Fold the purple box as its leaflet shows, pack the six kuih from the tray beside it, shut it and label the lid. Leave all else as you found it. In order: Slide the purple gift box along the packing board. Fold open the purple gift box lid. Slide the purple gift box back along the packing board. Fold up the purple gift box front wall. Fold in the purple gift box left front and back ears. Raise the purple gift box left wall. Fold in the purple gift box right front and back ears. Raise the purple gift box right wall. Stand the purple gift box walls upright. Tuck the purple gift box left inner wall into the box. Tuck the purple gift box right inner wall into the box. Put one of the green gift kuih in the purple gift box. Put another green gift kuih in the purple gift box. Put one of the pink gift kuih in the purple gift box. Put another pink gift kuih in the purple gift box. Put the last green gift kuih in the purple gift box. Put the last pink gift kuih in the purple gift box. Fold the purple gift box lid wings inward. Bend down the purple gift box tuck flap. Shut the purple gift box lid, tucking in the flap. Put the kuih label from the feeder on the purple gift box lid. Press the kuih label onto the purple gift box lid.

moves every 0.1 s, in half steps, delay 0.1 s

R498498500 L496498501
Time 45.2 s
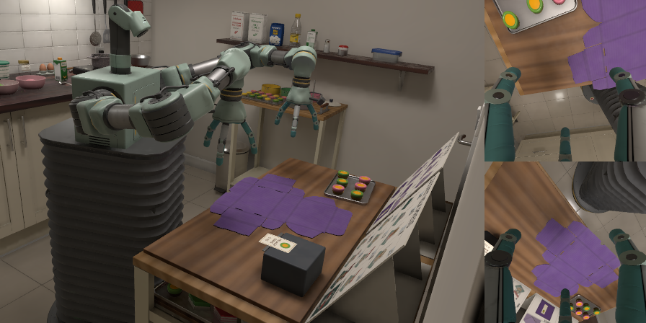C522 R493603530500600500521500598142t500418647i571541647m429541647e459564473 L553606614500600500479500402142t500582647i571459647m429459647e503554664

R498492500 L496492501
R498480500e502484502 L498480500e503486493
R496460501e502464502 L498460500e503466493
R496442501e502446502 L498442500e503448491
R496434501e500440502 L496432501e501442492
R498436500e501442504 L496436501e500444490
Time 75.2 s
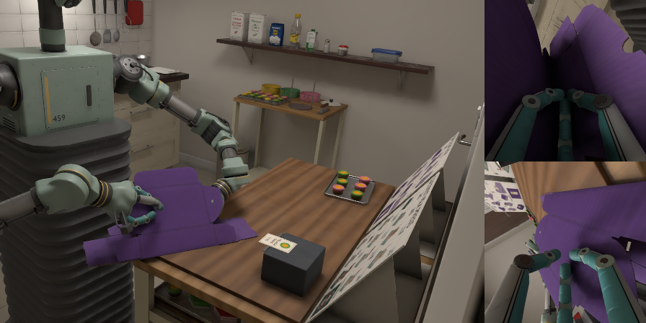C522 R449630490563549560423545545017t500483647i514509647m485509647e348620432 L466651501441541431448546572005t500512647i509495647m492495646e482614608

hold
R500496496504502498500
R516476461511504491500i501507501 Lt500506503
R532454418521506482500e488504503 Lm478504504
R548450383524516474500i501504501
R550464374522524475500 Lt500505502m479504504
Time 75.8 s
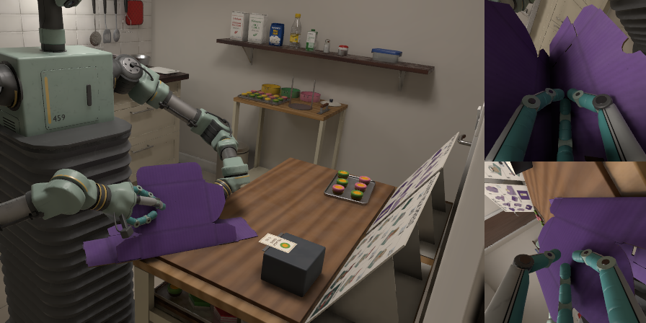C522 R452626482567540562426546550020t500483647i514514647m485508647e347620432 L466651501441542431448547572006t500512647i509495647m491495647e482614608

R537492369515526480500i500496499 Lt500504502
R515508365509520490500i500494499
R481516371495520504500
R451514386483522521500i499497499 L497512503505502502500t500503501
R421506414472530536500 L499502503513510505500
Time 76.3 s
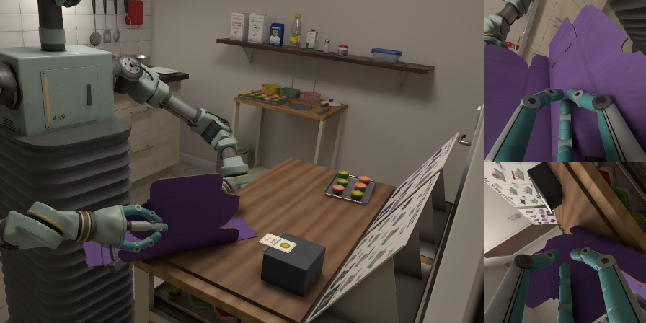C522 R456625453580530552440548564018t500483647i515510647m485508647e342621433 L466651501441542431449546572007t500512648i509495647m490495647e482614608

R404500439465534546500 L498488501526520509500
R396500456463536551500 L499476498547530508500
R398506461463536551500 L498468496564536501500t500497499m483503503
R417520464467534545500 L498464496575536487500m488504502
R439530470472528536500 L492462497578530473500m493503501
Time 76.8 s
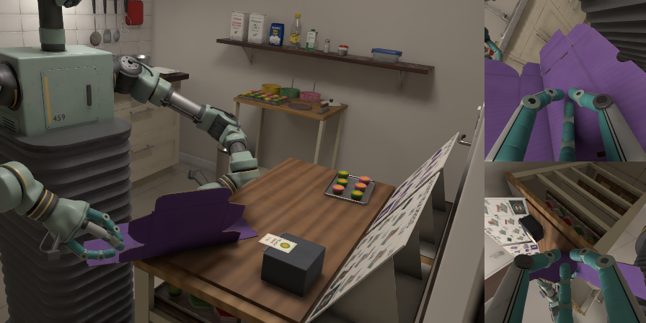C522 R434628438570569517441544568017t500483647i514509646m485508647e324600422 L466647501429560462465518592016t500513648i509495647m476498650e491602591

R466524482484518522500 L485460496573520457500t500498499m501501499
R484512494491508510500 L478464494566510445500m512499497
L472468495556502434500m515498497
L468474496547494427500m513496498
R499496503 L468478496536488421500
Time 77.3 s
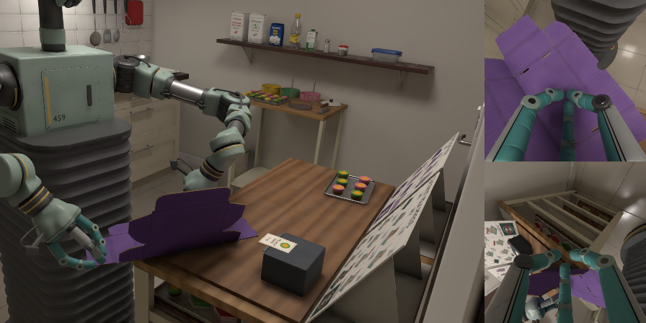C522 R430632435564576506442543569017t500483647i514509646m485508647e323598421 L462641501460591504472484594007t500511647i509495647m487496648e495577568

L469482498525484422500m503498499
L478486499513488444500m501500499
hold
L499496503501498493500
hold
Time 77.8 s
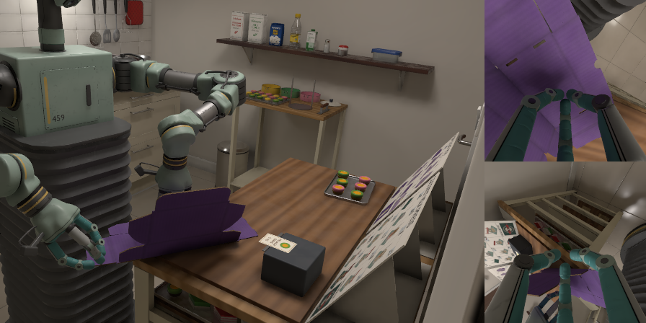C522 R429632435564576506442543569017t500483647i514509646m485508647e323598421 L459639500495599513459486590005t500511647i509495647m490495646e492564555

hold
hold
hold
L497498503
R500498504 L497498503
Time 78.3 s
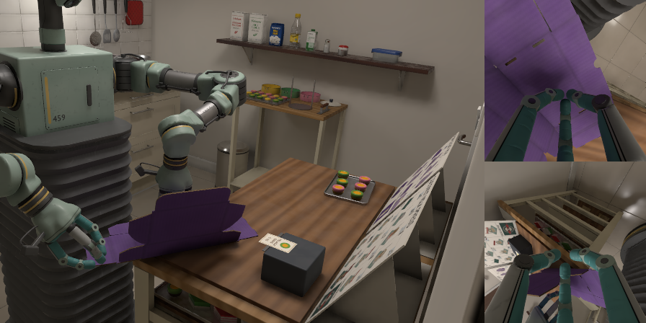C522 R430632435564576506442543569017t500483647i514509646m485508647e323598421 L459639500495599513459486590005t500511647i509495647m490495646e491564555

hold
hold
hold
hold
L499504503t500508500i507496500m493496500
R499496503 L500510504t500517500i515492500m486491500
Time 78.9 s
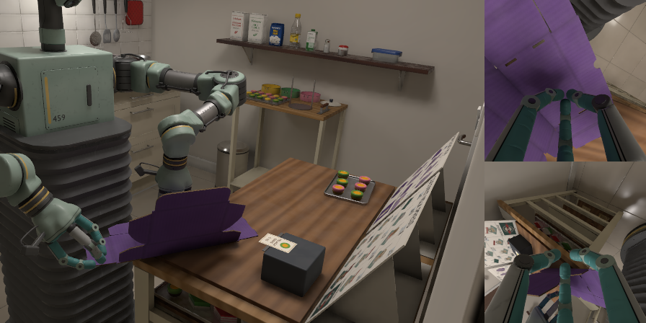C522 R430632436564576506442543569017t500483647i514509646m485508647e323598421 L459639500495599513459486590008t500512647i510494647m489494646e491564555

L500514504t500523500i521488500m480488500
L500514504t500526500i524486500m477486500
L500514504t500526500i524486500m476486500
L500514504t500526500i524486500m475486500
L500514504t500526500i524486500m475486500
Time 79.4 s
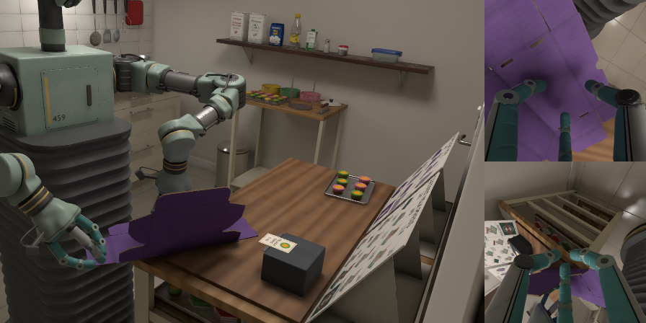C522 R430632436564576506442543569017t500483647i514509646m485508647e323598421 L459642501495599513459486590076t500547647i540477647m461477647e491566555

L500514504t500526499i524486499m476486499
L500514504t500520500i520488499m480488499
L500514504t500511500
L502516504500498500500t500506500
L499518503t500504499
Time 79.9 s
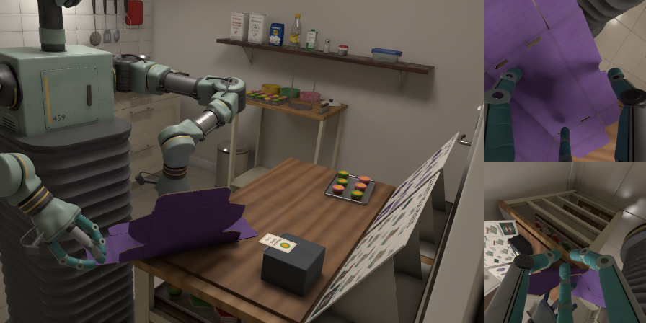C522 R430632436564576506442543569017t500483647i514509646m485508647e323598421 L459646501495599513459486590142t500580647i571459647m429459646e491569555

L499522503t500502499
L499526503
L501522502
L502514504
L501508508
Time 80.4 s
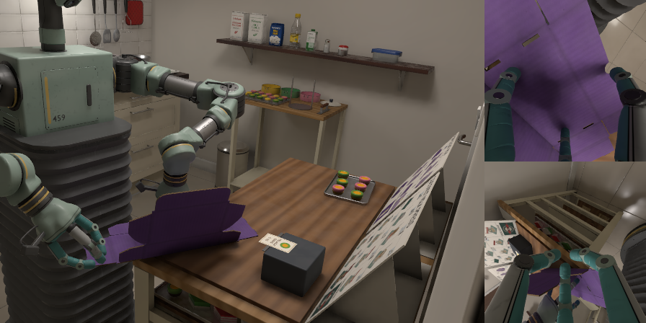C522 R430632436564576506442543569017t500483647i514509646m485508647e323598421 L459651501494599513459486590142t500582646i571459647m429459646e491572555

L505506517502498499500
L517506540503490501500e512512538
Re504506500 L530506565503484501500m500502501
L538504584503478501500i497502501
L539504590503476501500i496502502m501504502
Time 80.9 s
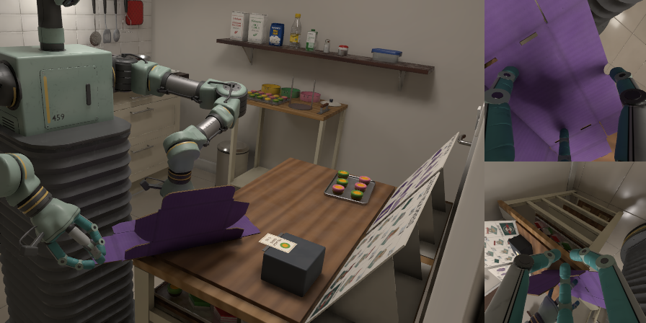C522 R429632435564576506442543569017t500483647i514509646m485508647e323598421 L463651509494599511453487587142t500582646i574458645m428456646e494573564

L540504592503476501500i495502502m501505502
L539504590503476501500m502505502
L540504587503476501500i494502502
L540504587503476503500m502505501
R499498503 L541504589503476503500i493502503m503504501
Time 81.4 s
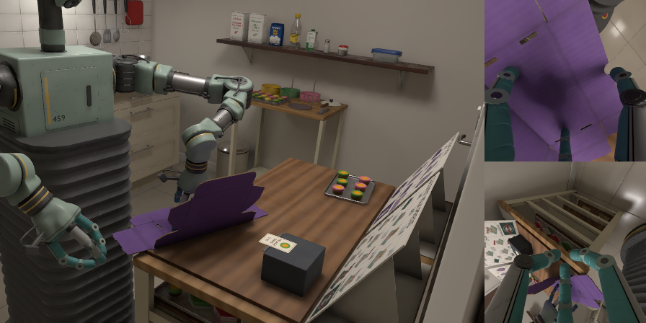C522 R430632436564576506442543569017t500483647i514509646m485508647e323598421 L471651525493599510440488579142t500583646i573458645m428458646e498572580

L539504590503476503500
L539504590501476502500m502504501
L541504589501476502500i493502503
L541504589502476504500
L541504589503476503500
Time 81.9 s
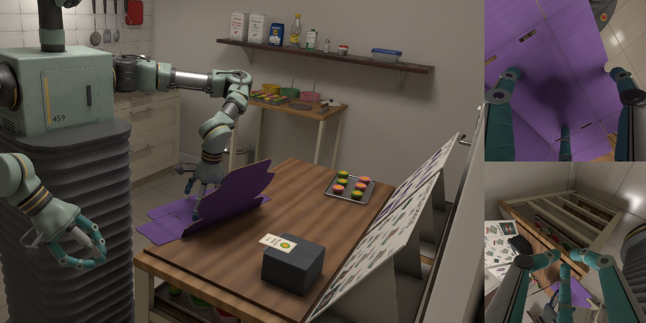C522 R429632436564576506442543569017t500483647i514509646m485508647e323598421 L481651544491599508426488567142t500582646i571459647m430460647e497571606

L541504589503476503500i494502502
L541506589503476503500
L541504589503476503500m500502501
L538504584503476501500
L527506562i495501502m500501501
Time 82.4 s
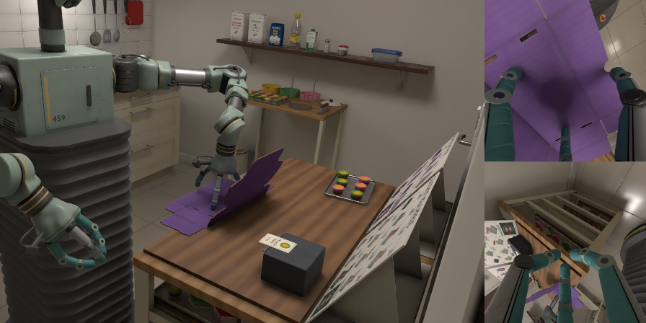C522 R429632436564576506442543569017t500483647i514509646m485508647e323598421 L490651561489599507417487554142t500582646i571460647m430460647e491570624

L513506536501490502500
hold
Li495501502
hold
L502498504t500495500i494502500m505502500
L512466502t500487501i489505500m511506500
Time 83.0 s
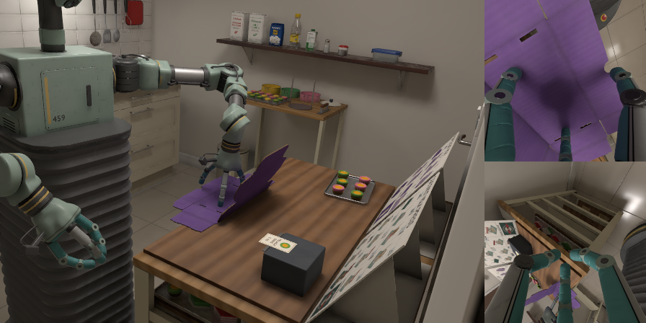C522 R430632436564576506442543569017t500483647i514509646m485508647e323598421 L491651565489599506414488550142t500582646i570460647m428460647e489570628

L523434497t500487500m511505500
L520432496t500490500i491505499m509505499
L509458496t500494499i492506499m509505499
L500486500t500496500i491506500m510506500
Lt500496500i490506500m511506500
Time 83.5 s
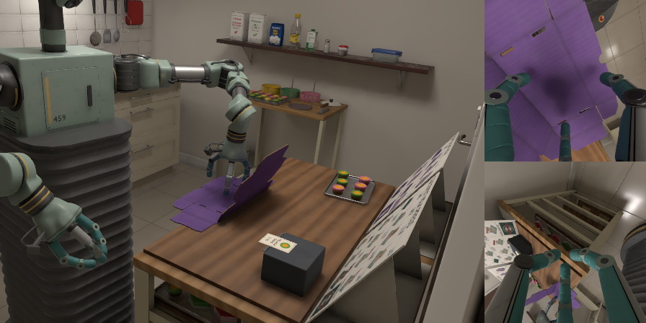C522 R430632436564576506442543569017t500483647i514509646m485508647e323598421 L495642565488599507414487550112t500565646i555468647m444468646e489566628

Lt500494500i496503500m505503500
Lt500492500i496502500m504502500
Lt500491500i497502500m503502500
L498498501t500500501i495503500m506503500
Lt500490500i481511498m519511498
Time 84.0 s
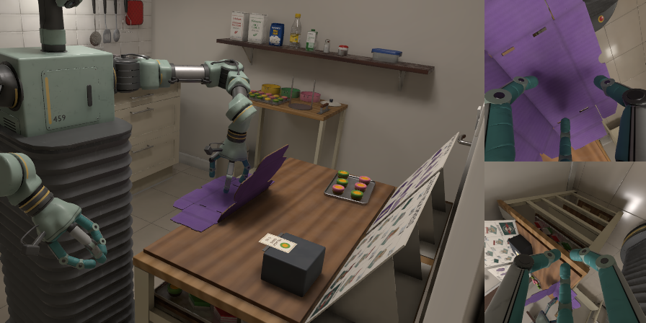C522 R430632436564576506442543569017t500483647i514509646m485508647e323598421 L495641565488599507414486550093t500555647i547473647m453473646e490566628

Lt500498500i499500500m501500500
Lt500497499m496497500
hold
Li504498500
Lm498499500
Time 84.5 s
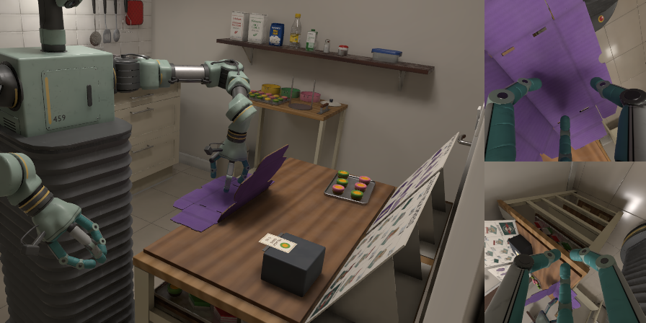C522 R430632436564576506442543569017t500483647i514509646m485508647e323598421 L495642565488599507414486550086t500552646i544475647m457475646e490566628

B499502501
B496509502
B492521505
L501498506500500500500 B487533507
B483543510
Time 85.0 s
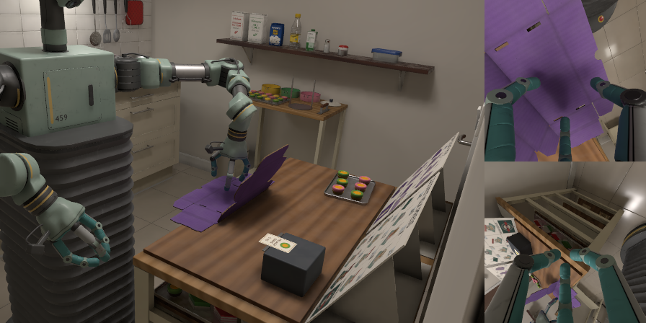C522 R433632442564576507441543568017t500483647i514509646m485508647e327598428 L497641572489599507414486549088t500552646i545474647m455474646e491566637

B479551512
B477558514
B474563515
B473566515
B473567515
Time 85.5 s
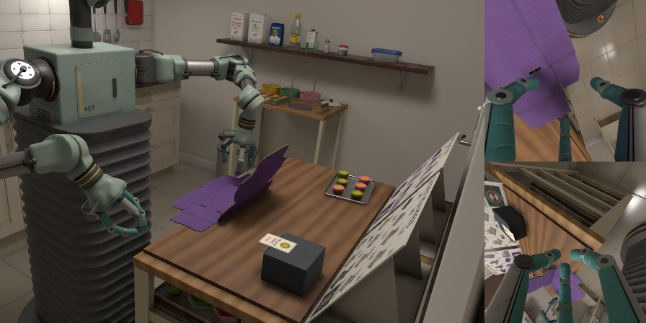C522 R447632477564576510438543565017t500483647i514509646m485508647e342598456 L505641609488599507412486545088t500552646i545474647m455474646e496566672

B474566515
B475562515
B476557514
B479550512
B483541510
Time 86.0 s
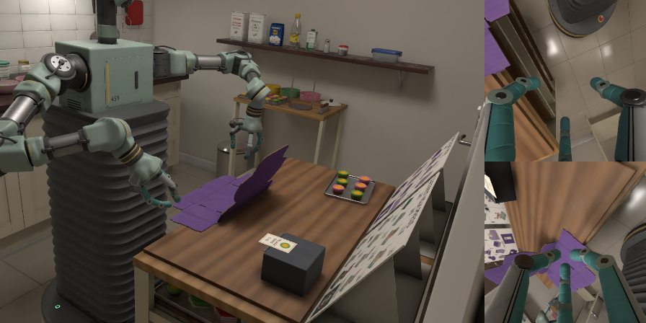C522 R460631513563577513435543562017t500483647i514509646m485508647e356598486 L512642647487599506410486540088t500552646i545474647m455474646e499566709

B488531508
B492520505
hold
hold
hold
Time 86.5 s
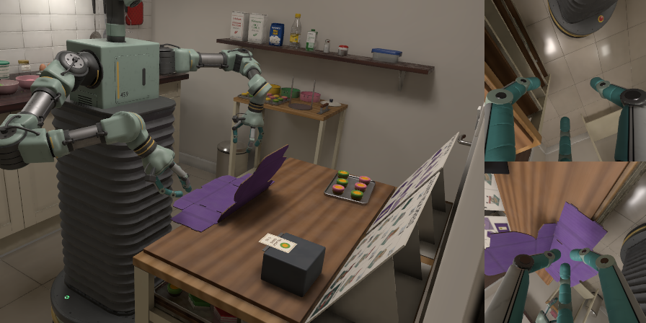C522 R464631523563577514434543561017t500483647i514509646m485508647e360598495 L513642659487599505409486539088t500552646i545474647m455474646e500566720

hold
hold
hold
hold
hold
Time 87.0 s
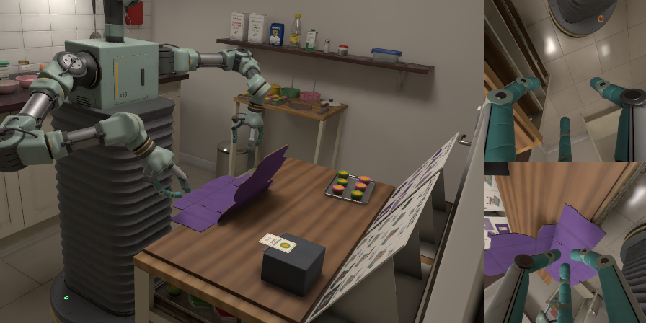C522 R464631523563576514434543561017t500483647i514509646m485508647e360598495 L513641658487599506409486539088t500552646i545474647m455474646e500566720

hold
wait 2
L498498501
hold
R499496502
R499496504502500499500
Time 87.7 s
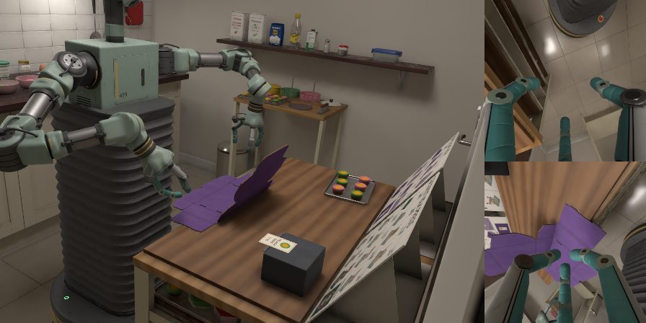C522 R464632523563576514434543561017t500483647i514509646m485508647e360598495 L513642658487599506409486539088t500552646i545474647m455474646e500566720

R503492510504498499500
R505490515508498498500
R509486522511496495500e510498499
R510482528513496494500e512496499
R512478534515496494500e512496499
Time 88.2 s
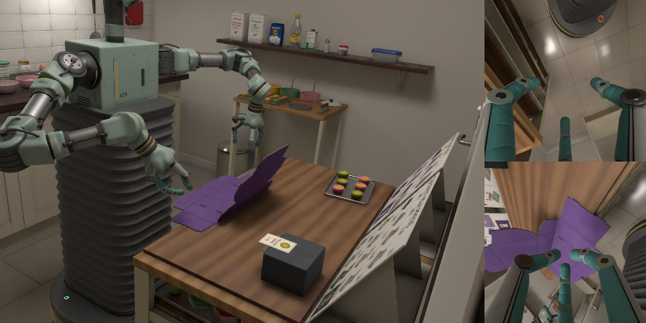C522 R465630526564574519434541563017t500483647i514509646m485508647e361598495 L513642658487599506409486539088t500552646i545474647m455474646e500566720

R513472538519494494500e516498499
R515470544523494493500e516498499
R516464547525494493500e518498499
R517458551529494492500e520496498
R518452555531494491500e520496498
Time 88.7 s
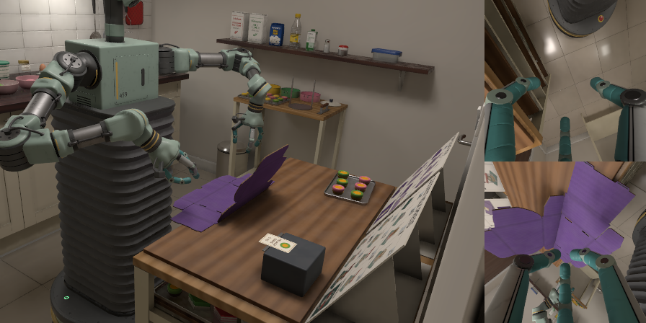C522 R469623536567566534433534566017t500483647i514509646m485508647e364597494 L513642658487599506409486539088t500552646i545474647m455474646e500566720

R519446559535494490500e525494499
R520440561536494489500e525494499
R519434563541492490500e525494499
R519426563543492491500e529494500
R518420561546494493500e531490499
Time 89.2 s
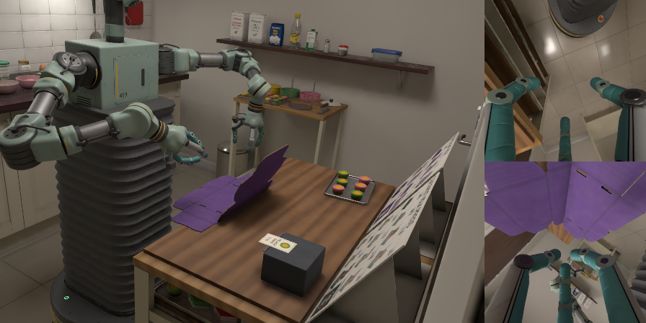C522 R473611548569551551432521570017t500483647i514509646m485508647e368596494 L513642658487599506409486539088t500552646i545474647m455474646e500566720

R519412559548496492500e531488499
R518408555552496493500e531488499
R517400551555496494500e534488501
R518398547556498498500e535486500
R519394542558498500500e538484501
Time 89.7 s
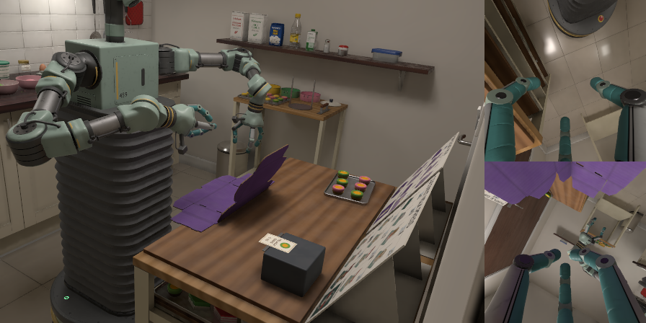C522 R478591561569525568430498571017t500483647i514509646m485508647e374593494 L513642658487599506409486539088t500552646i545474647m455474646e500566720

R521390536559500501500e538482501
R522390527562502505500e538482501
R524390518562502507500e538484503
R526396511564504510500e538480503
R530398504564506512500e538476503
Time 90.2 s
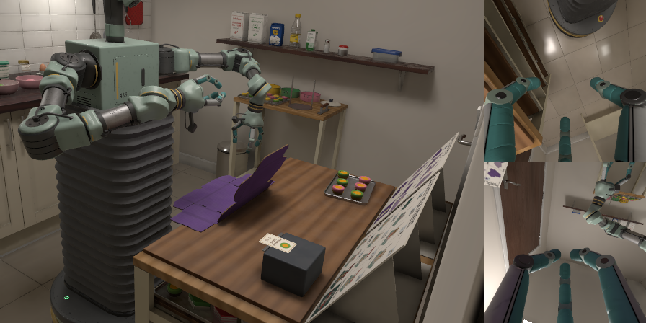C522 R484565567569492572432461562017t500483647i514509646m485508647e383587493 L513642658487599506409486539088t500552646i545474647m455474646e500566720

R534404496566508518500e539476505
R538412489564508521500e539474505
R542420486564508525500e540476507
R546434480562510527500e540470507
R550446477562512532500e540468509
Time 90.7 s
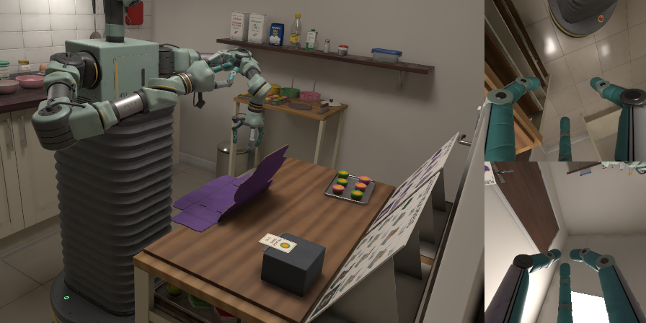C522 R493548565576473560442430541017t500483647i514509646m485508647e389582494 L513642658487599506409486539088t500552646i545474647m455474646e500566720

R551458475558514535500e535464506
R551472475556516540500e536464508
R551486475552518543500e536462510
R550500477551518545500e534460511
R546514480547520547500e535456513
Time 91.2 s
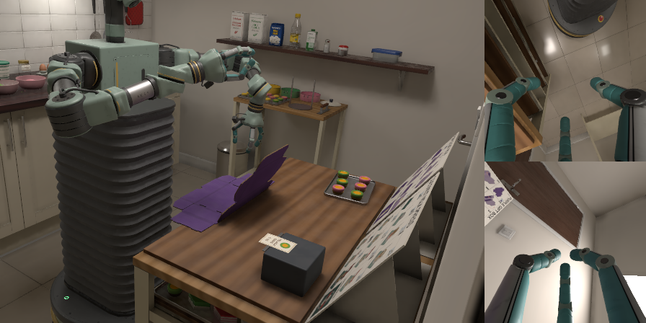C522 R506541558590476536472404507017t500483647i514509646m485508647e399572496 L513642658487599506409486539088t500552646i545474647m455474646e500566720

R539526484542520550500e533452511
R533538486538522551500
R524546489535522554500
R516554491529524556500
R507560496523522556500e525452515
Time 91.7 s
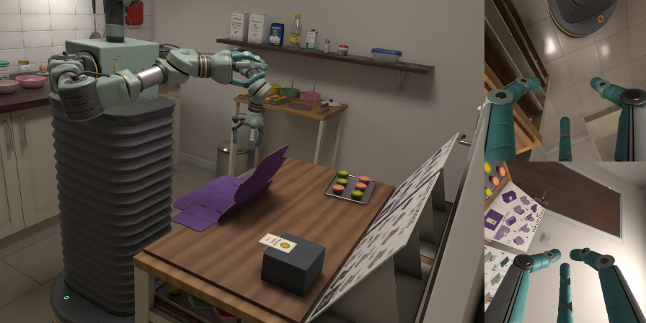C522 R514551555598505517509403479017t500483647i514509646m485508647e405562499 L513642658487599506409486539088t500552646i545474647m455474646e500566720

R504570499514522556500e533462521
R502586501505518559500e541480525
R511606509491510561500e553496532
R522626518478494561500e566524541
R528634531471478557500e575548549
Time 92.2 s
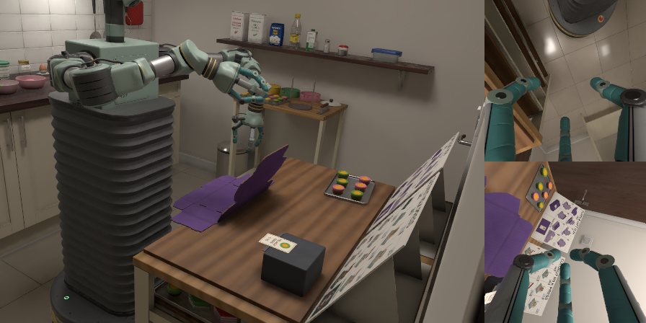C522 R516569555590542507543414473017t500483647i514509646m485508647e411557503 L513641658487599506409486539088t500552646i545474647m455474646e500566720

R526632540469466551500e572562552
R518624547474460545500e568566555
R509620552478456544500e560566555
R494608552483454547500e559554560
R479586544485458548500e552532556
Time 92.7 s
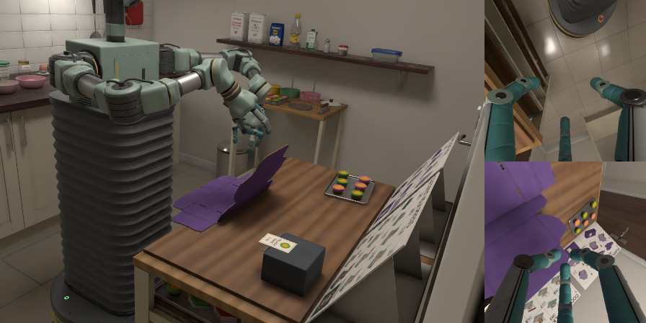C522 R521598565565574516575434506017t500483647i514509646m485508647e426569513 L513642658487599506409486539088t500552646i545474647m455474646e500566720

R467552529489466547500e543508548
R457518511490476545500e534478536
R453492497492484542500e527462529
R450476488489490539500e522452525 Le505500494
R452464485490492536500e520450525
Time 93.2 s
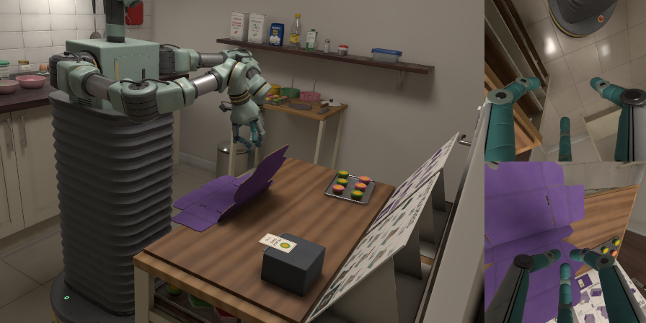C522 R513608569531593520589464528017t500483647i514509646m485508647e434569522 L513642658487599506409486539088t500552646i545474647m455474646e500566720

R456458484489494533500e515448523
R458456485490492530500e516452525
R461454487491492526500e510454520
R463454488492490523500e511456522
R466454489494490521500e508460521
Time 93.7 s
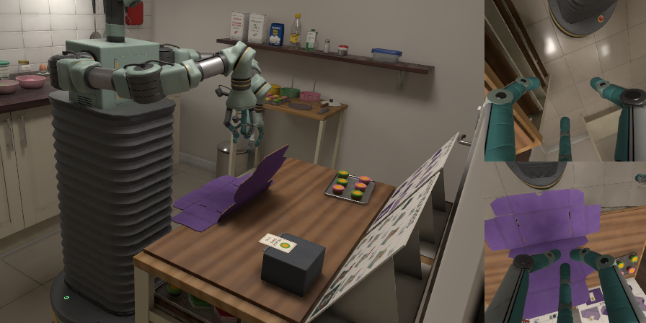C522 R502598566507599513593489536017t500483647i514509646m485508647e437556526 L513642658487599506409486539088t500552646i545474647m455474646e500566720

R470456490495490518500e508464521
R472458491494492516500e508468521
R477460492496492514500e506472519
R479464492495492512500e505476517
R481466493497492509500e505480515
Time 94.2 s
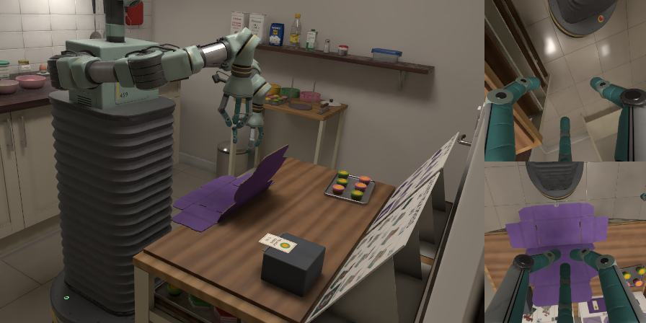C522 R497590564494599510591502542017t500483647i514509646m485508647e438549529 L513642658487599506409486539088t500552646i545474647m455474646e500566720

R484470494498494507500
R484474496497494505500
R486480496499494504500
R489482497
R493486498499498502500
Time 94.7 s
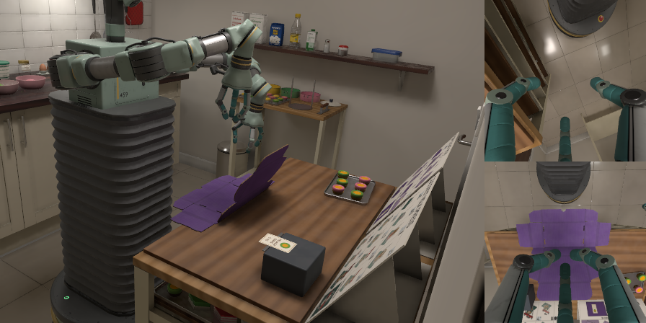C522 R494585563489599508588506546017t500483647i514509646m485508647e438544531 L513642658487599506409486539088t500552646i545474647m455474646e500566720

hold
R496494499
hold
hold
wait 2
R495498497
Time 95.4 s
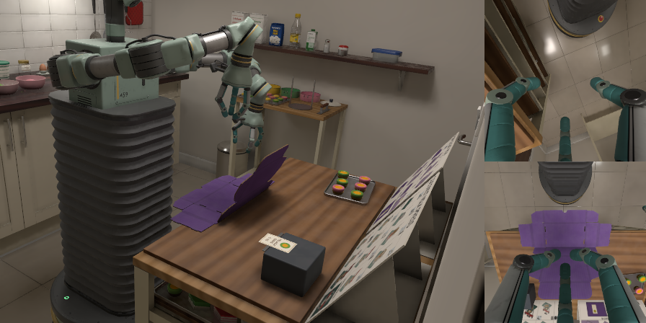C522 R494584563488599507588507547017t500483647i514509646m485508647e438543531 L513642658487599506409486539088t500552646i545474647m455474646e500566720

hold
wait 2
R496498499 Lt500500501
Lt500488504i496502503m504503503
Lt500465505i486506507m513508507
Lt500443498i475511508m524515509
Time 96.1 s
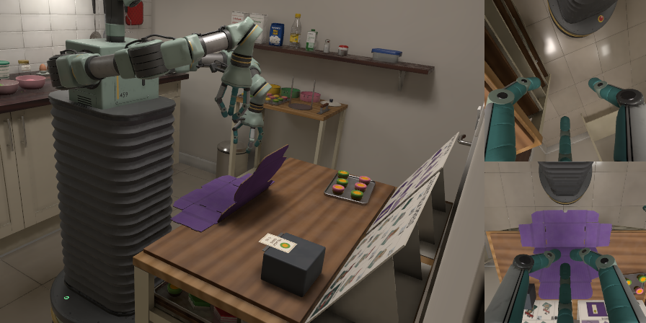C522 R494584562488599507588507547017t500483647i514509646m485508647e438543531 L513642658487599506409486539074t500538651i542475650m458476650e500566720

Lt500433483i471512505m527516505
Lt500451481i479509502m519512502
hold
Lt500492495i498501500m502501500
Lt500500499i497502497m503501497
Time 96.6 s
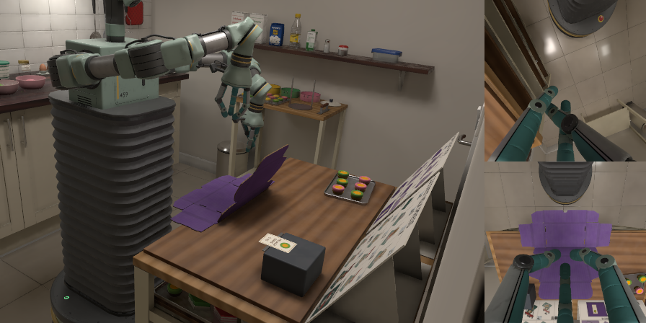C522 R494584562488599507588507547017t500483647i514509646m485508647e438543531 L513642658487599506409486539030t500471634i515487656m482491656e500566720

Lt500509506i496505486m506503486
Lt500520511i498505467m506503467
Lt500525512i505501458m498498459
Lt500522509i508498471m492495469
Lt500515507
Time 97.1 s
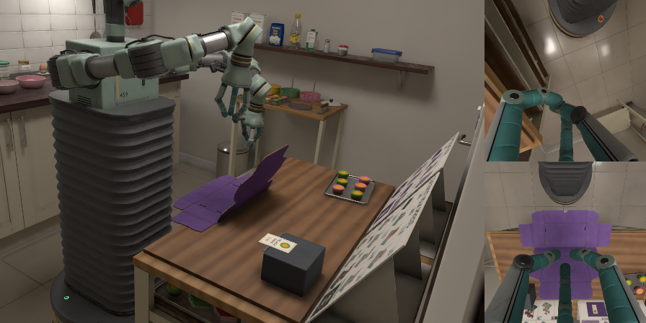C522 R494584562488599507588507547017t500483647i514509646m485508647e438543531 L513642658487599506409486539015t500484640i515494621m486495622e500566720

Lt500507502i502498494
Lt500504501i502499496m499499497
R496506499t500504500i497498500m504498500 L494498495501502498500t500504501i501499497
R498546499t500505500i496497500m505497500e509548495 L481502470506516484500
R499594496t500505500e513588488 L466508441507530469500
